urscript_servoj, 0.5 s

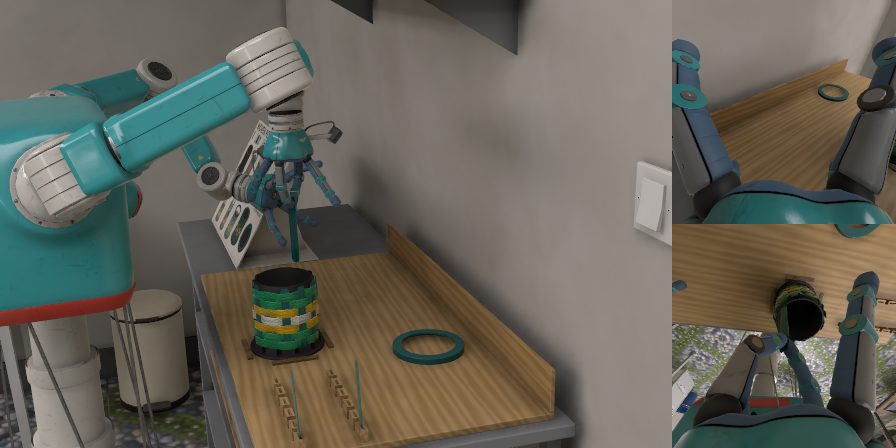R joints 111 45 -90 102 -67 78 30, 415 -87 1086, 1 0 -100, -69 -72 -1, 0, tips 0 -5 123, 85 0 117, 0 6 123, -79 0 120. L joints 83 65 -113 118 -58 -40 -80, 511 141 1012, 70 -70 -14, -43 -57 70, 126, tips 0 94 109, 92 0 111, 0 -94 110, -95 0 109. Torso joints 474. Base. Camera -1 -1533 1492, 31 91 -29, 94 -34 -4
servoj([1.9384, 0.7771, -1.5744, 1.7844, -1.1665, 1.3632, 0.5188]) # right
rq_move(255) # right
set_thumb([0.000, -0.005, 0.123]) # right
set_index([0.085, 0.000, 0.117]) # right
set_middle([0.000, 0.006, 0.123]) # right
set_ring([-0.079, 0.000, 0.120]) # right
servoj([1.4535, 1.1346, -1.9799, 2.0669, -1.0097, -0.6935, -1.3941]) # left
rq_move(0) # left
set_thumb([0.000, 0.094, 0.109]) # left
set_index([0.092, 0.000, 0.111]) # left
set_middle([0.000, -0.094, 0.110]) # left
set_ring([-0.095, 0.000, 0.109]) # left
set_torso([0.474])
set_base([0.000, 0.000, 0.0000])

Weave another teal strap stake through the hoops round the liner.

servoj([1.9035, 0.7423, -1.5867, 1.7409, -1.1718, 1.3518, 0.5056]) # right
set_thumb([0.000, 0.001, 0.120]) # right
set_index([0.087, 0.000, 0.116]) # right
set_middle([0.000, -0.002, 0.118]) # right
servoj([1.4541, 1.1350, -1.9805, 2.0688, -1.0083, -0.6945, -1.3962]) # left
set_thumb([0.000, 0.093, 0.109]) # left
set_index([0.094, 0.000, 0.109]) # left
set_middle([0.000, -0.094, 0.109]) # left
set_ring([-0.094, 0.000, 0.109]) # left
set_base([0.000, 0.000, 0.0001])
